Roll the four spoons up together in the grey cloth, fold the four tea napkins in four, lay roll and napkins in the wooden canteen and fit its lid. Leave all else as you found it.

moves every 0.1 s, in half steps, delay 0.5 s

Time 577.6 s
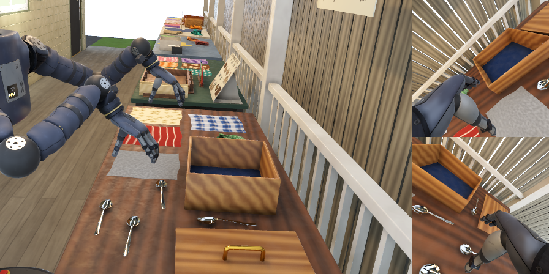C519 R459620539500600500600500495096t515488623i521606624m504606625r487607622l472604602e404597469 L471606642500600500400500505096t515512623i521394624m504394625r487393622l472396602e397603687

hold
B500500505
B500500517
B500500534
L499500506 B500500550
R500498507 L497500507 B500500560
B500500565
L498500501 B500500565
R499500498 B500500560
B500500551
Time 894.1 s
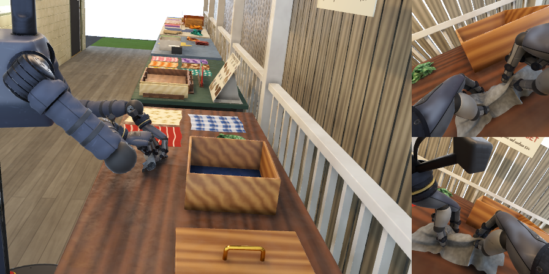C519 R463654628545585528588452504000t515535624i523548625m506547625r490543556l478541551e449623538 L465666647502594466400504505016t516473626i525439627m507446627r490460566l479461559e364632690

Rm498493496 Lr500500497l501499498
Ll500500498
Lt496487496i499506497m500505497r500499497l500500498
R499502498 Lt497492497i500504498m500503498l500500498
L501494502r500499497l500499498
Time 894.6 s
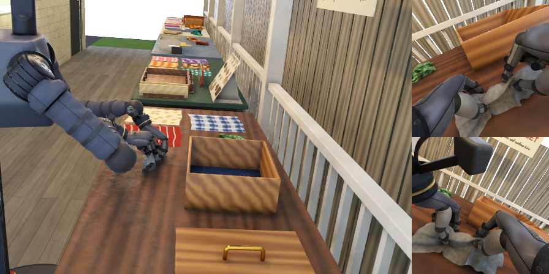C519 R463654628545585528588452504000t516535625i523548625m507547626r490543556l478541551e449623538 L465666647502594466400504505006t520466625i523442626m506448625r490460563l479461557e364632690

Ll500499498
Lt498491498r500499498
L500496500l500499499
hold
hold
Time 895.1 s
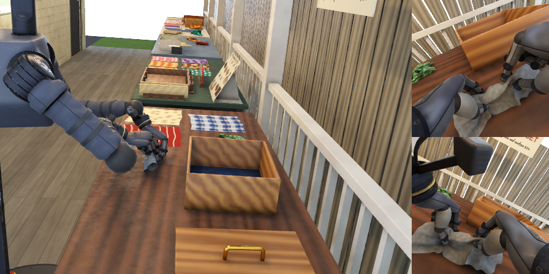C519 R463654628545585528588452504000t516535624i524548625m507547626r490543556l478541551e449623538 L465666647502594466400504505005t518466624i524443625m506448625r490459559l479460554e364632690

hold
Rt500510497i499495498m499495497
Rt500508498i499496499m499496498r500499502l501500502
Rr500499503l501499503
Rt500509497r500499503
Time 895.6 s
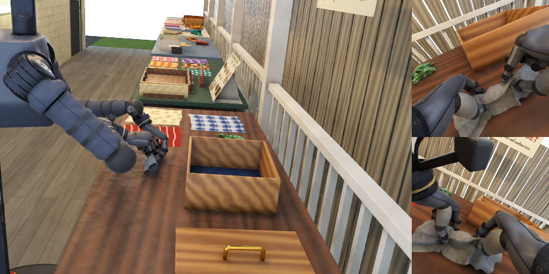C519 R463654628545585528588452504000t516535624i524548625m507547626r490543556l478541551e448623538 L465665647502594466400504505005t517466625i524444625m506448625r490458557l478459552e364632690

R502498499t500511497i498495498m499495497 L500494500499500496500
Rt501513496 L500486500499500491500
R502498499t501514496i498494498m499494497r500500499l500500499 L498482501499500488500
R502498499t501510497i499496498m500496498 L498482501498500487500t500490497i499505499
R503498500t501511497l500501500 L500480500498500487500t500488496m500505497
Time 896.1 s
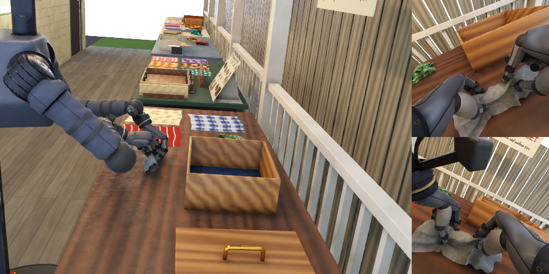C519 R463654628545585528588452504000t515535625i524547625m506547626r490542558l479541553e448623538 L465665647502594466400504505005t517466625i524444625m506448625r490458557l478458552e364632690

R503498500t501511497i498495498m500495497 L500478500497500485500t500486496i498507498m500506497r500499500
R504498499499502498500t500512496i498494498m499494497 L500476500497500482500t500483495i498508497m500508497
R503496498t500513496l500500499 L500476503498500480500t501481494i498509497m499508496l500500499
R502496499502502499500t501514495i497492497m499492496r500500499 L500476503498500480500t501479493i498511496m499510495
R504498499502504499500t501515495r500501498 L501476502496500481500
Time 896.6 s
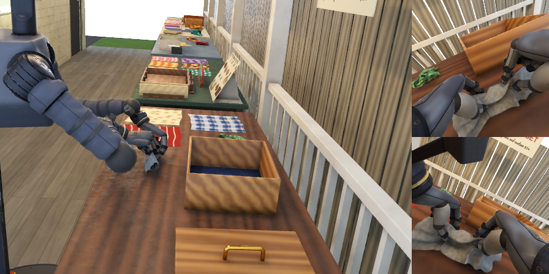C519 R464653628545585528588452504000t515535625i524548625m506547626r490542559l478540553e449622538 L465662647511593465401514505007t516467625i524442626m506448625r490457556l478458552e361632691

R504500499499504498500t501516495i497492497l500501499 L503476500495500479500
R503500498l500501499 L500476500496500478500
R503500498499502498500r499500499 L500476500496500481500i498511496
R505502497 L500476500494500482500r500501500
L500482500496500488500t503478492
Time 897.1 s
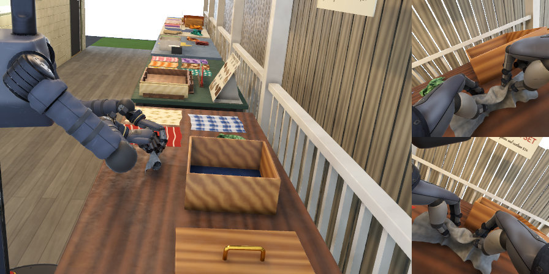C519 R464651628547584528587451502000t516536625i524548625m506548626r490542558l478541553e449622539 L466656648527590465405531505006t515467625i524442626m506449626r490456556l478458551e355633691

R503506498 Lt503477492m499510494
R502506499500502500500l501500499 L497494500496502501500
hold
hold
hold
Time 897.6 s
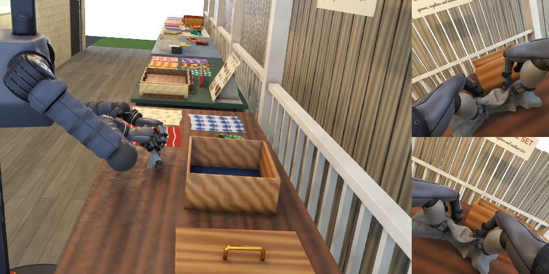C519 R465650628548584527587450501000t516536625i524548625m507548626r490543556l478542552e449622539 L467652648542583465412547504008t513469625i524443626m506448626r490456555l478458551e350634690

hold
hold
R502510499 L497508500500502500500
R502518499 L497516500
R496522498499500498500 L493520500500500500500
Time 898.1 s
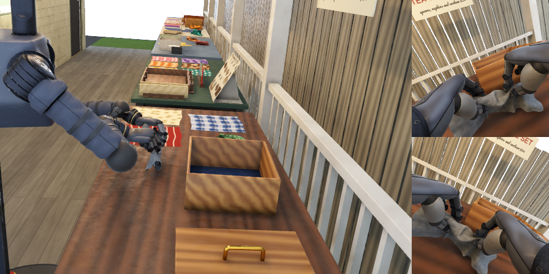C519 R465650628548584526587450500000t516536625i524548625m507547626r489543556l478542551e449622540 L467651648544582464413548503007t513468625i524444626m505449626r490457554l478458550e349634690

R492520499 L490518500503500500500i498511496
R486518500 L484516499
R483516500e494506509 L480514500
R481514501 L478512501500500500500m500508496
R481512501500500503500 L478510501501500502500
R478510501 L478510501501500502500
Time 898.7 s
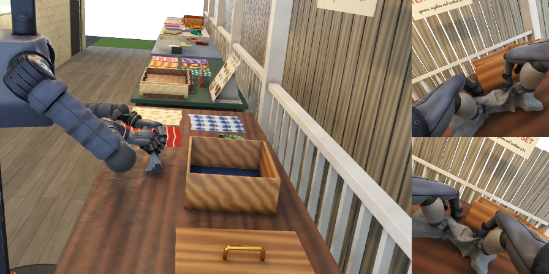C519 R465653628548583526586450500000t516536625i524548625m507547626r489543556l478542551e448623539 L467654648544582464413549504007t513468625i524443626m505449626r490457555l478458550e348634689

R478508501 L477510502501500502500
R478510501500500503500 L477508502502500503500
R478510501 L478508501502500503500
R480510500500500503500 L478510501502500503500
R481510501499500506500 L478510501502500506500
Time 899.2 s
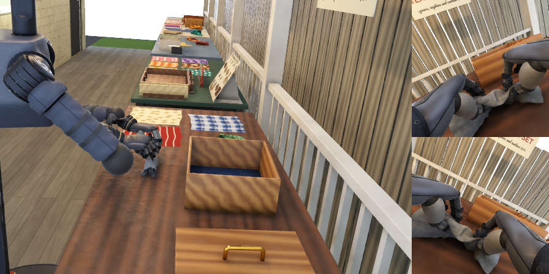C519 R460657628548584526587450500000t516536625i524548625m507547626r489543556l478542551e446625541 L462658648544583466412548504006t513467625i524443626m505450625r490457555l478458550e343634689

R481510501500500507500 L480508500501500509500
R480510500501500509500e495504503 L480510500501500509500t503479493
R481510501501500512500e497502502 L481508501503500510500
R486508500499500513500 L484506502502500513500
R491504501499500508500 L490502500500500510500
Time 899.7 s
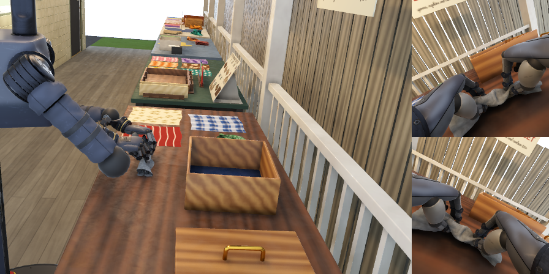C519 R455660628546585526588452501000t516536625i524548625m507547626r489543556l478542551e443628542 L456661649543585468412546505005t514467625i524443626m505450625r490457555l478458550e338634688

R497502500 L497500500
R500502500
hold
hold
hold
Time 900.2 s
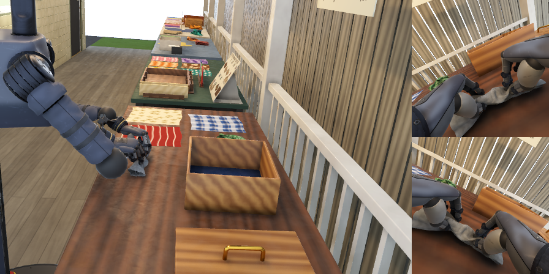C519 R449663629538589526592461500000t516536625i524548625m507547626r489543556l478542551e441630543 L450664649534589470407537505000t515462624i523446625m505452624r490457555l478458550e335633689

hold
hold
hold
hold
hold
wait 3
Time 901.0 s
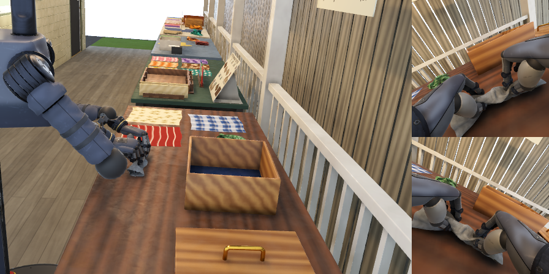C519 R449663629537590525592462501000t516536625i524548625m507547626r489543556l478542551e441630543 L450664649533589470407536505000t516462624i523446625m505451625r490457555l478458550e335633689

R500502500501500502500 L500498500501500502500t501484494
R502502499501500504500t500511496i498497499m499498497r500500501l500499501 L502502499501500504500t501490496i499504498m500501498r500500502l501500501
R502502499499500506500t500498498i501513502m500511499r501497503l501498503 L500502497501500504500t500503499i500493500m501489500r500501504l501501503
R500504500501500504500t499488500i501523502m500522500r501497507l501498507 L499500498501500504500t499515501i502483501m501480501r500502508l501502507
R500502500501500504500t499484500i500521500m499520500r500498508l501498507 L500498500501502504500t499518501i501483500m501478501r500502505l500502505
R500500500501500504500i499517499m499516500 L501500502501502504500t499517501i500487500
R500500500501500504500t500494500i499507498r500501503 L498502501499500506500t500507500i499495499r500500502l500500502
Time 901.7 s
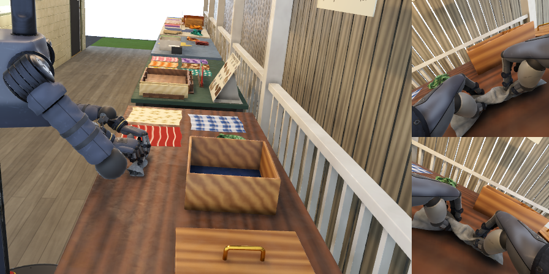C519 R449663629536590526593462500000t516536625i524548625m507547626r489543556l478542551e441630543 L450664649532590470407535505000t516462624i523446625m505451625r490457555l478458550e335633689

R500502500501500504500l500500501 L500502500
R500502500501500504500r500500501l500500501 L500500500500500503500t500499500
R502502499501500504500 L500502500499500506500t500499500r500500502l501500502
R502502499501500504500 L500502500499500506500
R500500500501500504500
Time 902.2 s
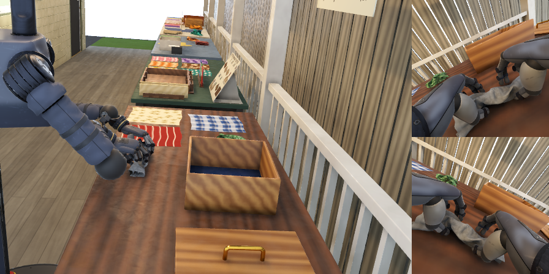C519 R449664629532591526594467500034t515522624i524571626m506570625r490540565l479539559e441630542 L450665649528591470405531505036t515479624i524428625m507428625r490459562l478461557e337633689

R500500500501500504500 L500500500501500504500
R500502500499500506500 L500500500501500504500
L502500499500500503500
R500502500500500503500 L500500500499500506500
R500500500501500504500 L500500500
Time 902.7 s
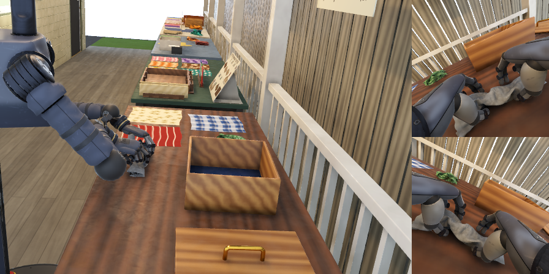C519 R449665629528592526596471500036t515521624i524572625m506573625r490540566l479539560e441630541 L450665649524592469404527505037t515479624i523427625m507427625r490459565l479461559e339633690

R500500500501500504500 L500500500500500503500
L500500500500500503500
R500500500500500503500 L500498500500500503500
L500498500500500503500
R502498499500500503500 L502498499501500504500
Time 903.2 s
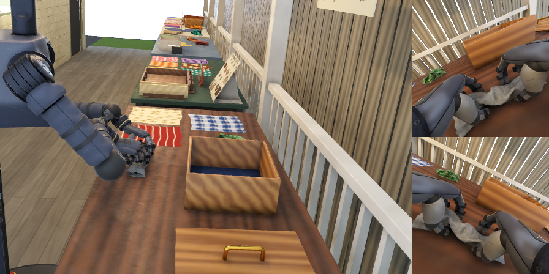C519 R449665629524594526597475500036t515521624i524572625m506573625r490540566l479539560e441630540 L450665649521593469403523505037t515479624i523427625m507427625r490459565l479461560e340633690

R502494499501500504500 L500496500501500504500
R502490499500500507500 L500490500501500504500
R500484497500498507500 L500482503501498504500
R499478496 L501478504502498503500
R499476496500498503500e512488499 L498476504502498503500
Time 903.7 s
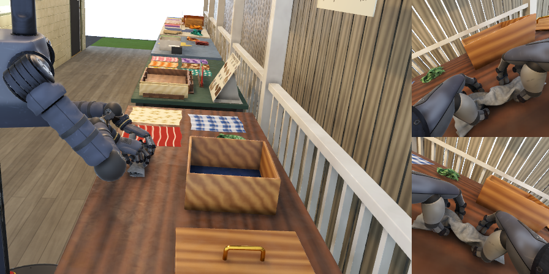C519 R448665629521594526598478500036t515521624i524572625m506573625r490540566l479539560e441630540 L450665649518593469402520505037t515479624i523427625m507427625r490459565l479461560e342632691

R499474496500498503500 L498472504
R500472493500498503500 L499470506501498502500
R502470489499496506500 L499468506502496503500
R506464478497490507500 L496462508502496506500
R510458466497486507500 L495456511503494508500
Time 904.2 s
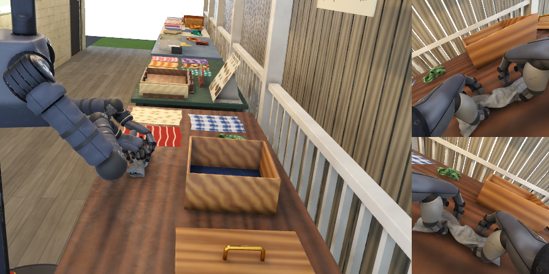C519 R448661628516595527599483501036t515521624i524572625m506573625r490540566l479539560e442629539 L450661649515594470401517504037t515479624i523427625m507427625r490459565l479461560e344632692

R513456453497482507500e531468443 L495456513506494508500
R518456443496480508500e532460431 L495456513506494508500
R520454439494478509500e525456425 L495454513504492509500
R520456442494478509500e520454424 L495454513504492509500
R518458446495478506500 L493458515504494509500
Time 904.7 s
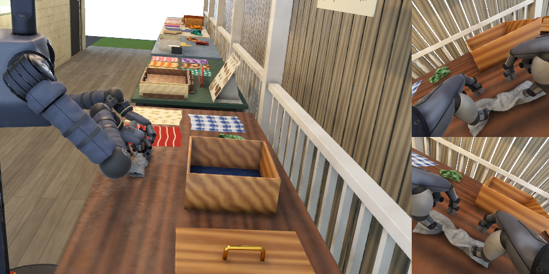C519 R449652624510596526599487507036t515521624i524572625m506573625r490540566l479539560e445626536 L449652652512595472401513501037t515479624i523427625m507427625r490459565l479461560e346630694

R516462450495480506500 L493462515506494508500
R512470459496486505500 L495468511505496507500
R511478470498490504500 L497478507502498506500
R507488485500494503500 L498488504502498503500
R502496496
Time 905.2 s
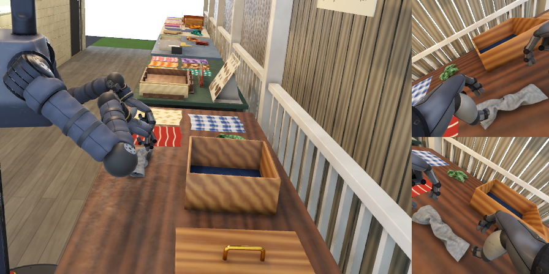C519 R454640608498597523596496527036t515521624i524572625m506573625r490540566l479539560e452615517 L447639656506597477400505494037t515479624i523427625m507427625r490459565l479461560e353627698

hold
hold
hold
hold
L500502497
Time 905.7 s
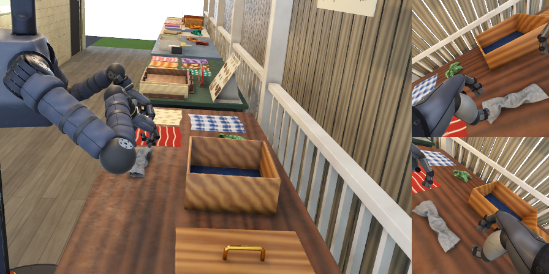C519 R456633600492598520593500537036t515521624i524572625m506573625r490540566l479539560e453607504 L446633658502598481400500491037t515479624i523427625m507427625r490459565l479461560e359624701

L500504497
hold
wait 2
B500500501
B500500506
B500500513
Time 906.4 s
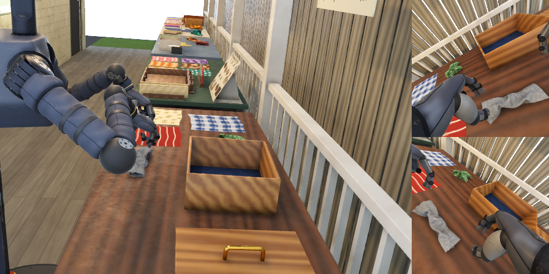C519 R456633600492598520593500537036t515521624i524572625m506573625r490540566l479539560e453607504 L446634658502598481400500491037t515479624i523427625m507427625r490459565l479461560e359624700

B500500520
B500500526
L498500501 B500500533
R498500501 L498500501 B500500539
B500500545
B500500550
L498500501 B500500555
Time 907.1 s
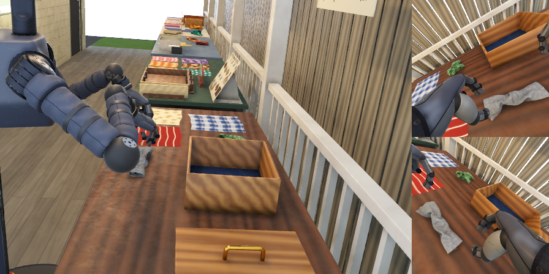C519 R455633603491598520591500541036t515521624i524572625m506573625r490540566l479539560e456607508 L443634661503598481401500487037t515479624i523427625m507427625r490459565l479461560e355624701

B500500560
B500500565
R500500503 B500500569
B500500572
R500500500500498500500 B500500575
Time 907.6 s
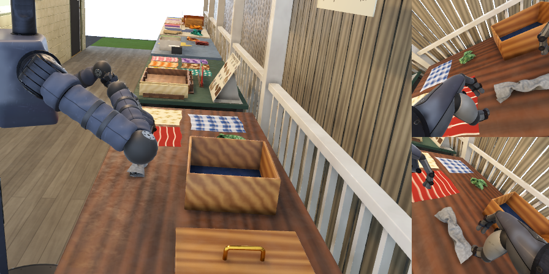C519 R450633619488598518584500555036t515521624i524572625m506573625r490540566l479539560e466607525 L430634674506598481404500472037t515479624i523427625m507427625r490459565l479461560e335624699

B500500578
B500500580
B500500581
B500500582
B500500583
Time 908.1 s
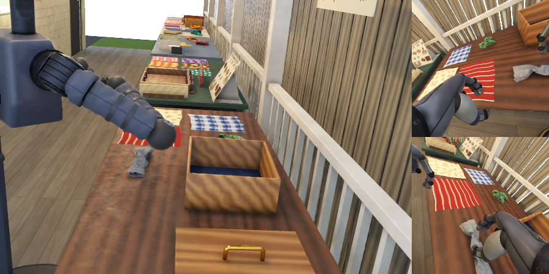C519 R437634643484598515567500574036t515521624i524572625m506573625r490540566l479539560e477607556 L403634691510598483414500448037t515479624i523427625m507427625r490459565l479461560e306624691

B500500582
B500500581
B500500580
B500500578
B500500575
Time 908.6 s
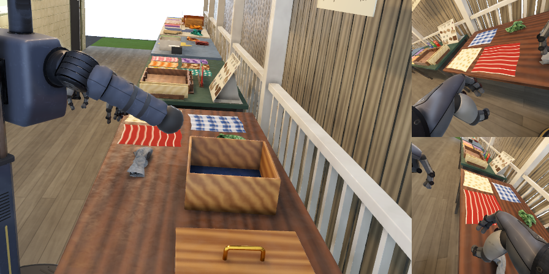C519 R415634666480598509540500591036t515521624i524572625m506573625r490540566l479539560e479607595 L368634701515598487434500425037t515479624i523427625m507427625r490459565l479461560e275624671

B500500572
B500500568
B500500564
B500500559
B500500554
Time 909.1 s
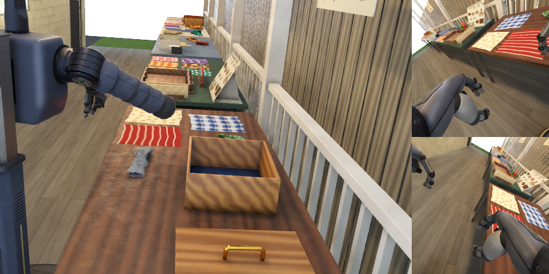C519 R385634681479598502510500599036t515521624i524572625m506573625r490540566l479539560e469607633 L330634700518598493461500408037t515479624i523427625m507427625r490459565l479461560e251624643

B500500549
B500500544
B500500538
B500500531
B500500524
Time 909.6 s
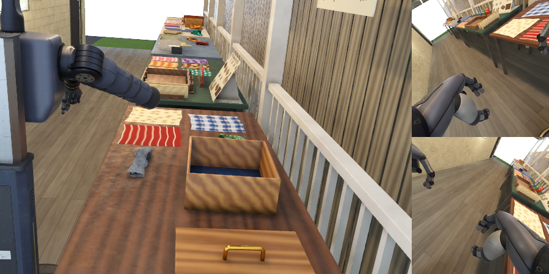C519 R359634686479598497484500599036t515521624i524572625m506573625r490540566l479539560e452607661 L300634690520598498486500401037t515479624i523427625m507427625r490459565l479461560e238624614

R503498500500502500500 L501500502 B500500518
L504500502 B500500512
R502500499
L500498500 B503500500
B509500499
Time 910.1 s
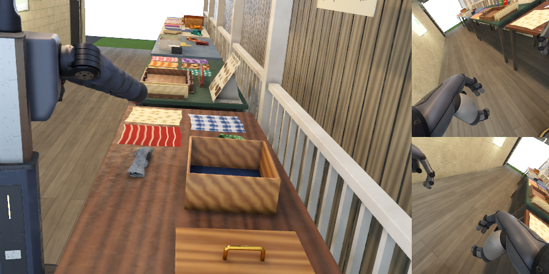C519 R342634686480598493469500595036t515521624i524572625m506573625r490540566l479539560e438607676 L283634680520598501502500400037t515479624i523427625m507427625r490459565l479461560e235624596

B515500499
L498504504499500498500 B522500500
B528500500
B534500500
R500500503 B540500500
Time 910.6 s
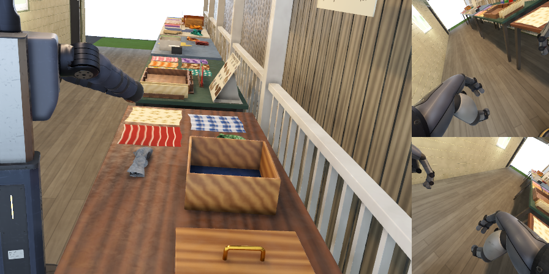C519 R338633685480598493466500594036t515521624i524572625m506573625r490540566l479539560e434607680 L280634678520598502506500400037t515479624i523427625m507427625r490459565l479461560e234624592

B545500500
B550500500
L500500503 B554500500
B558500500
B562500499
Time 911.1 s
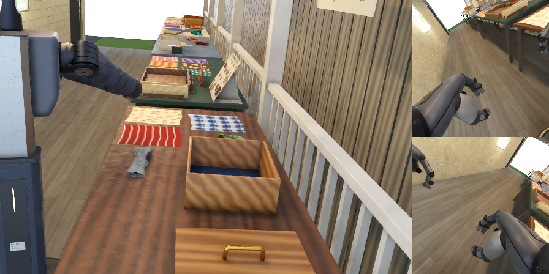C519 R334633698480598493466500594036t515521624i524572625m506573625r490540566l479539560e430607692 L276634690520598501506500400037t515479624i523427625m507427625r490459565l479461560e231624604

B565500499
B567500500
B569500500
B571500500
B571500500
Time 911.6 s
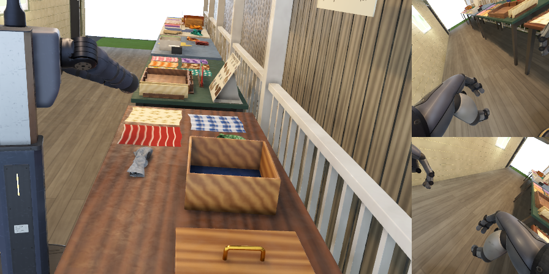C519 R327633723480598493466500594036t515521624i524572625m506573625r490540566l479539560e422607720 L269633715520598501506500400037t515479624i523427625m507427625r490459565l479461560e222624632

B571500500
B570500500
B569500500
B567500500
B564500500
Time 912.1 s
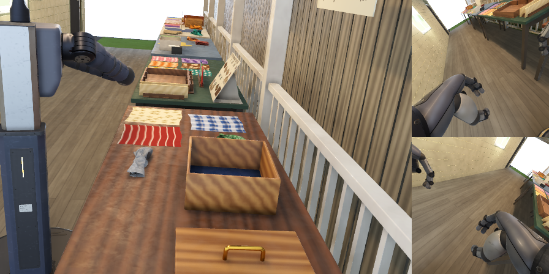C519 R316633762480598493466500594036t515521624i524572625m506573625r490540566l479539560e412607756 L258634755520598501506500400037t515479624i523427625m507427625r490459565l479461560e212624669

B561500500
B558500500
B554500500
B549500500
B544500500
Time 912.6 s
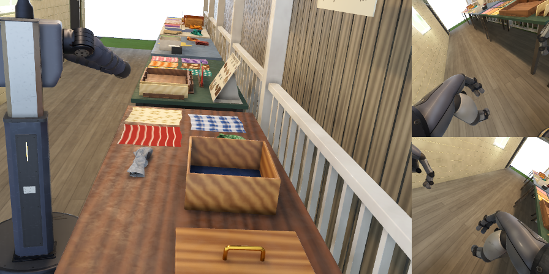C519 R305633800480598493466500594036t515521624i524572625m506573625r490540566l479539560e401607794 L247634792520598501505500400037t515479624i523427625m507427625r490459565l479461560e201624706

B538500500
B533500500
B527500500
B521500500
B514500499
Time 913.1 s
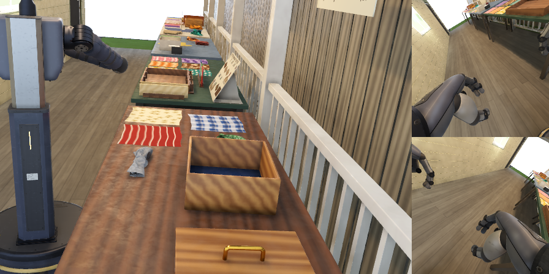C519 R296634830480598493466500594036t515521624i524572625m506573625r490540566l479539560e392607824 L238634823520598501505500400037t515479624i523427625m507427625r490459565l479461560e192624736

B507500500
B502500499
B500500496
B501500490
B502500484
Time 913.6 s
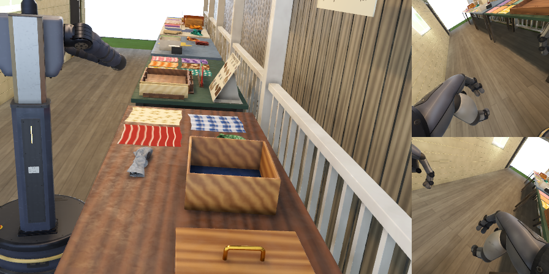C519 R291634847480598493466500594036t515521624i524572625m506573625r490540566l479539560e387607841 L233634839520598501505500400037t515479624i523427625m507427625r490459565l479461560e187624753

B502500479
B502500474
L502500499 B503500469
R502500499 B504500464
L501500502 B505500459
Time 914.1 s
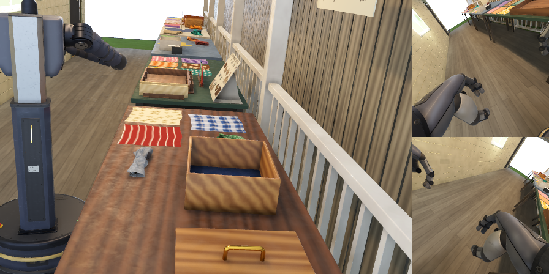C519 R292633848480598493467500595036t515521624i524572625m506573625r490540566l479539560e388607841 L234633841520598501504500400037t515479624i523427625m507427625r490459565l479461560e187624756

B505500455
L503500500 B505500450
R502498499 B505500446
B506500442
R502500499 B506500438
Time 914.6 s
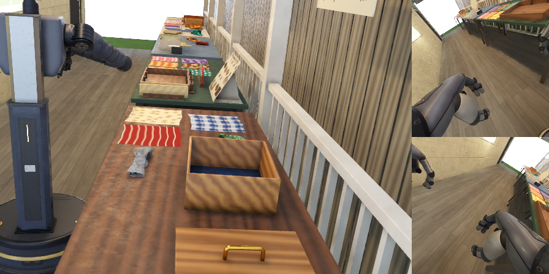C519 R303633851479598495478500597036t515521624i524572625m506573625r490540566l479539560e398607833 L245634850520598499493500400037t515479624i523427625m507427625r490459565l479461560e189624771

B507499435
B507499432
B507499429
B508499426
B508499424
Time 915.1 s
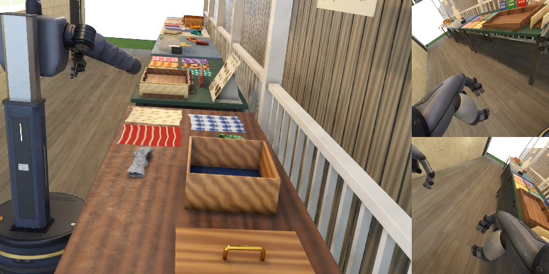C519 R324633852479598500497500600036t515521624i524572625m506573625r490540566l479539560e413607816 L267634863520598495474500404037t515479624i523427625m507427625r490459565l479461560e196624796

B508499422
B508499420
L502498499 B508499418
B508499417
B509499417
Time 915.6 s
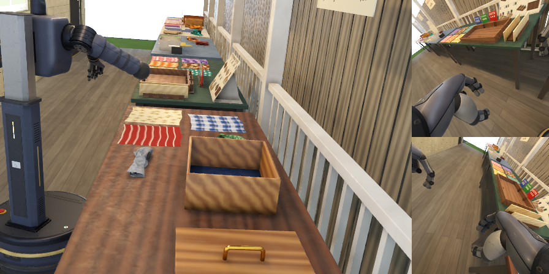C519 R352633847479598505524500597036t515521624i524572625m506573625r490540566l479539560e428607789 L299634873517598490449500414037t515479624i523427625m507427625r490459565l479461560e213624828

L500500500500502500500 B509499417
B509499416
B508499416
B508499418
B508499419
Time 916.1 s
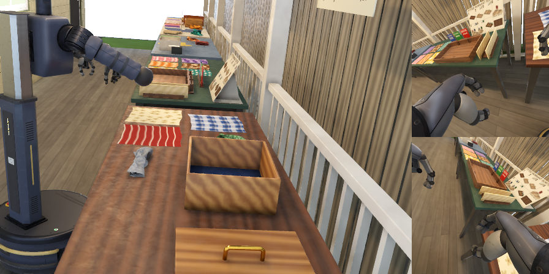C519 R380633832482598511553500585036t515521624i524572625m506573625r490540566l479539560e435607753 L339634873513598485425500434037t515479624i523427625m507427625r490459565l479461560e243624857

B508499420
B508499421
B508499423
B508499426
B507499428
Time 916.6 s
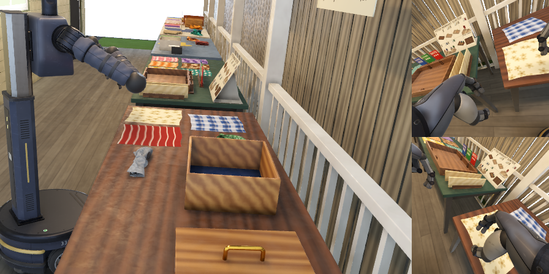C519 R404634808487598517578500563036t515521624i524572625m506573625r490540566l479539560e430607716 L378634861507598481407500463037t515479624i523427625m507427625r490459565l479461560e282624876

B506499431
B506499434
L497500500 B506499438
B506499442
B506499446
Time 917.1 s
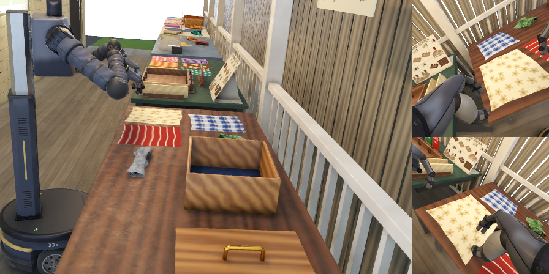C519 R418634780492598520593500537036t515521624i524572625m506573625r490540566l479539560e415607684 L409634838501598480400500493037t515479624i523427625m507427625r490459565l479461560e322624882

B505499450
B504499454
L498498501 B504499458
B504499463
R501500502 B503499468
